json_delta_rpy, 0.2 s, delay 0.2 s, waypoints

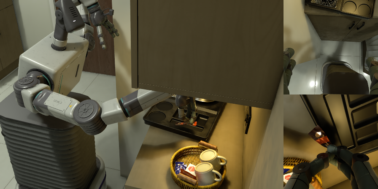R 767 -141 966, 21 -1 -98, 48 87 9, 0, tips 0 -1 146, 12 2 146, -12 2 147. L 330 124 1155, 42 0 -91, 0 -100 0, 126, tips 0 75 145, 12 -74 147, -12 -74 147. Camera 860 -1149 1751, -23 80 -55, 96 28 0

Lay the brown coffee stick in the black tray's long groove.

{"right": {"position": {"x": -13.7, "y": 44.2, "z": -11.3}, "rotation": {"roll": 0.2, "pitch": -1.1, "yaw": -6.8}, "thumb": {"thumb_x": 0.0, "thumb_y": 7.1, "thumb_z": -3.4}, "index": {"index_x": 0.0, "index_y": -4.1, "index_z": -1.6}, "middle": {"middle_x": 0.0, "middle_y": -5.2, "middle_z": -2.6}}, "left": {"position": {"x": 0.0, "y": 0.5, "z": -0.1}, "rotation": {"roll": 0.0, "pitch": 0.1, "yaw": 0.0}}}
